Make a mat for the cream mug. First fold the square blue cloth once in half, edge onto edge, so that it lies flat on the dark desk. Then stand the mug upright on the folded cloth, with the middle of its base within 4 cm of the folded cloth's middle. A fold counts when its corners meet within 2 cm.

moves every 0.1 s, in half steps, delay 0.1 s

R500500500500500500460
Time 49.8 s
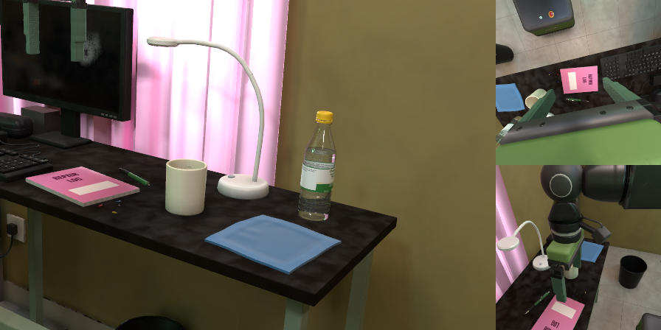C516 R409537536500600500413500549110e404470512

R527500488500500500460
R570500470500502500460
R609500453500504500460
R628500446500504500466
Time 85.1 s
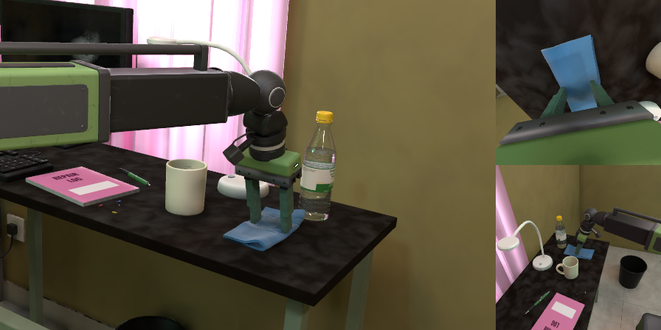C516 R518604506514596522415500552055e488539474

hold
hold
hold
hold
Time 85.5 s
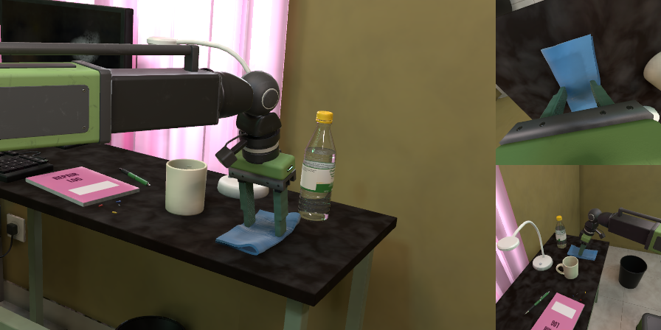C516 R516604503514597522415500552055e487539472

R500490500511500491500
R500478500523500484500
R498466498533500479500
R498460498534500477500
R500468500525500484500
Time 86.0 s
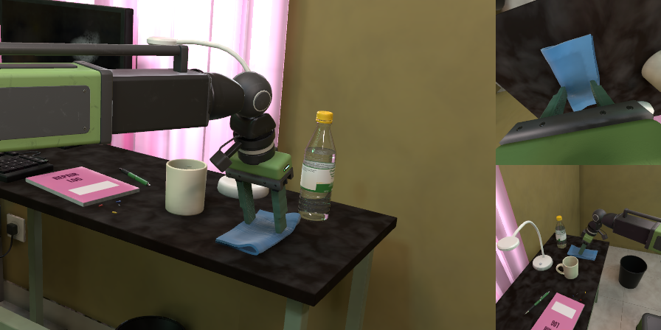C516 R516601503521592534415500552055e481539463

R500480500515500491500
hold
hold
hold
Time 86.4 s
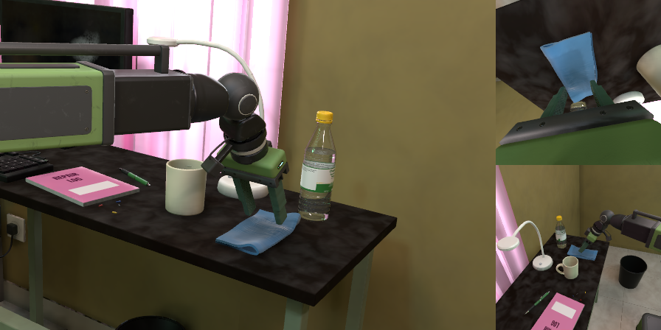C516 R516597503526587542415500552055e478539460

hold
R527500532500500500460
R553500564500500500460
R575504590498500502460
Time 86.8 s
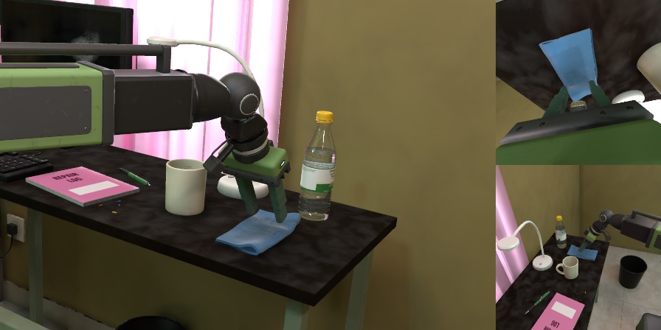C516 R518597505526587542415500552042e479539460

R577508592494500502465
R557516566489500507500
R535522535483500509500
R522524504481502512500
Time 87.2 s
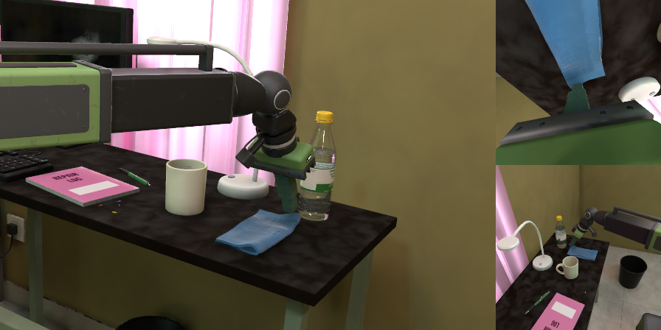C516 R529599519524589538415500552000e492539476

R521520490481500512500
R525518484483500511500
R525514484483500511500
R519512488485500509500
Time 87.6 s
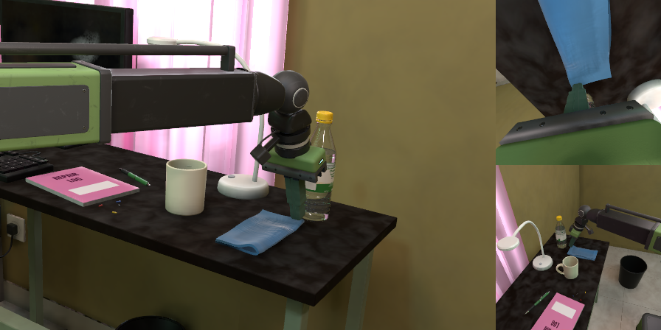C516 R533602517518594528415500552000e500539482

R513510493487500509500
R506508496490500505500
hold
R500502500
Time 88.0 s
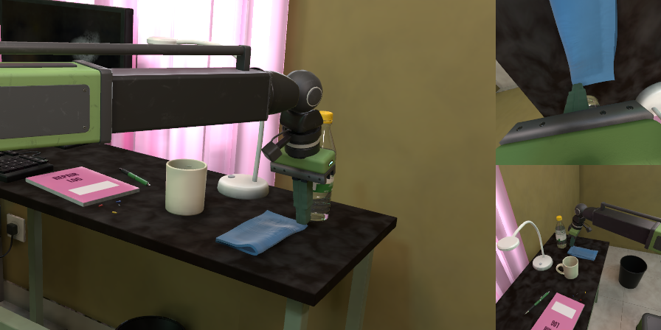C516 R535604516513597522415500552000e506539486

hold
hold
R500496500
R500486500e502486500
R500468500e502468500
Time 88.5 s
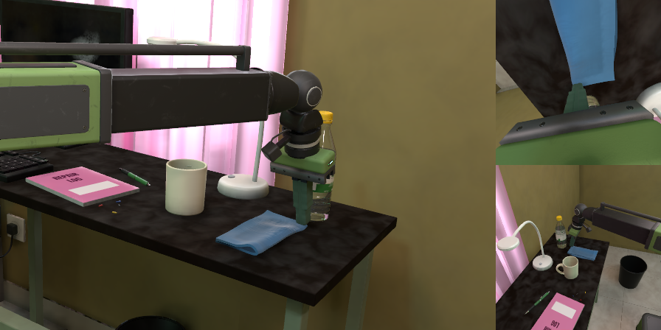C516 R535604516514597521415501552000e506539486

R500450500e500454498
R500434500e498444494
R500428500e498442494
R500430500e498442496
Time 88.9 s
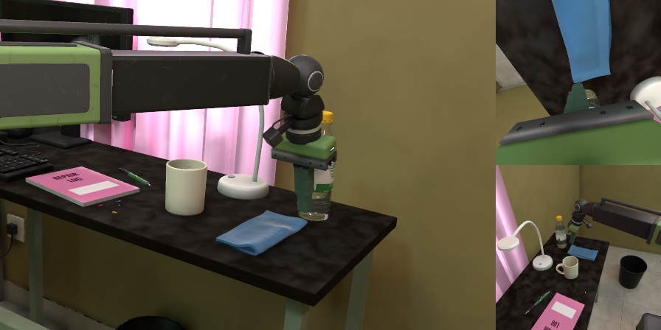C516 R535596516514597522415501552000e506533486

R500428500e500442496
R500430500e500442498
R500430500e502442500
R500434502e502442502
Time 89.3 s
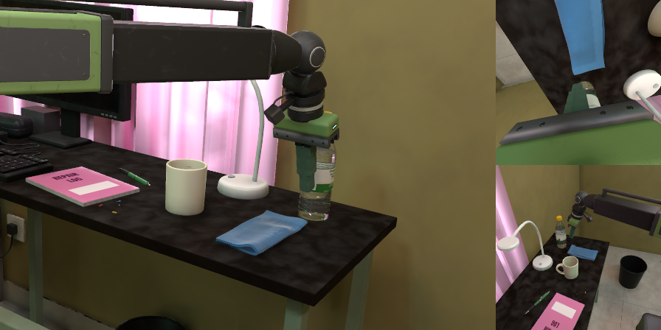C516 R535586516514596522415501552000e505523485

R500444502e507442508
R500462500e507460508
hold
hold
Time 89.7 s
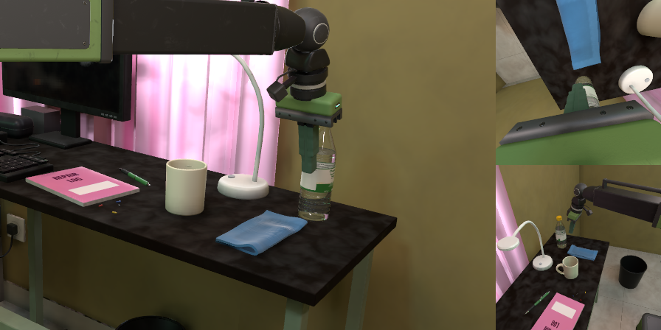C516 R535578516514597521415500552000e506513486

hold
R457504509494500504540
R411506517490500507540
R374508526487500509540
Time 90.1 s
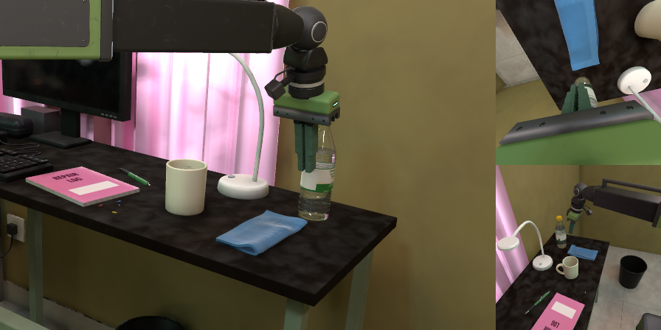C516 R529578517512597519415500552019e502513488

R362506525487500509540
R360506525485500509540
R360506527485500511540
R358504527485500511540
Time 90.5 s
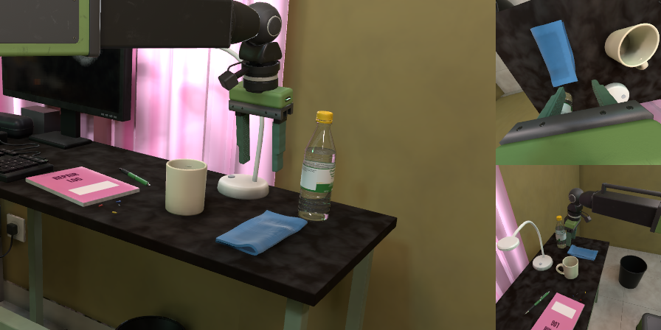C516 R509579521508599512415501552069e488513494

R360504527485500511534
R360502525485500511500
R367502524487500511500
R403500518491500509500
